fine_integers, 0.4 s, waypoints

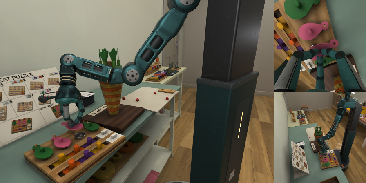R 321 397 859, 1 1 -100, 79 -61 0, 8, tips 0 -13 152, 10 6 152, -11 6 152. Base. Camera -342 603 1185, 72 -62 -30, -66 -75 -3
32090,39685,85927,-28141,-13892,-113,843,0,-1331,15192,1035,597,15225,-1064,614,15233,0,0,0

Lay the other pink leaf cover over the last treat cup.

31481,38569,84842,-29506,-10734,3,0,0,-455,14748,38,-100,14626,-74,-280,14627,4,-2,2
